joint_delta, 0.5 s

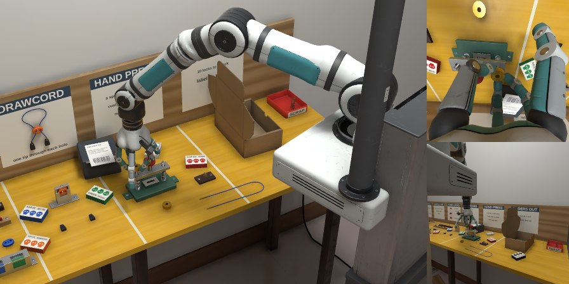R joints -20 69 66 0 44 -5, 675 231 108, 0 0 -100, 91 42 0, 22, tips 0 -18 146, 89 -29 145, 11 15 146, -12 16 146, -91 -30 145. Torso joints 868. Base. Camera -624 1204 1370, 57 -57 -59, -71 -71 0

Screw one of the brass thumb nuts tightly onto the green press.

R500514490500495500485t500509495i500500500m494493495r505493496l500500500 B500500500
